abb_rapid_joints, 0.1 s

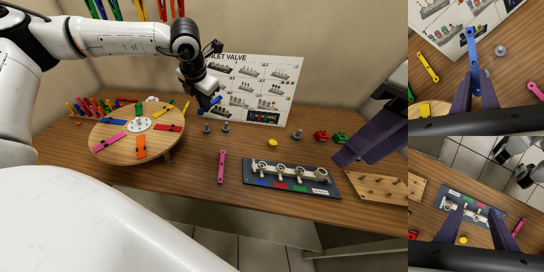R joints 131 35 -107 101 124 -92 27, 407 -145 232, 0 0 -100, -57 82 0, 50. L joints 116 51 -108 109 -97 75 43, 539 245 144, 43 4 -90, -23 -96 -15, 15. Torso joints 324. Base. Head 28 46. Camera 141 38 444, 61 33 -72, 47 -88 0
T_ROB_R: MoveAbsJ [131.5,34.7,-107.1,101.3,124.4,-91.9,27.1], vmax, fine, tool0;
T_ROB_R: g_MoveTo 49.7;
T_ROB_L: MoveAbsJ [116.2,51.0,-108.0,109.1,-96.6,75.3,42.9], vmax, fine, tool0;
T_ROB_L: g_MoveTo 14.8;
Set_torso [324.1];
Set_base [0.0,0.0,0.0];
Set_head [28.0,45.9];

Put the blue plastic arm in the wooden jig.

T_ROB_R: MoveAbsJ [131.6,34.6,-107.0,101.2,124.5,-92.0,27.1], vmax, fine, tool0;
T_ROB_L: MoveAbsJ [121.6,56.9,-109.5,116.3,-99.4,85.5,59.8], vmax, fine, tool0;
T_ROB_L: g_MoveTo 0.0;
